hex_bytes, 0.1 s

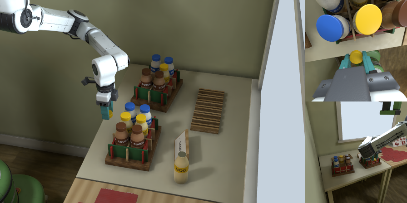R -185 1095 1290, 0 100 0, -22 0 -97, 39. Base. Camera 2029, 0 63 78, 100 0 0

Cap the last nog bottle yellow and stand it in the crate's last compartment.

8768386FB800800800FFF800800800
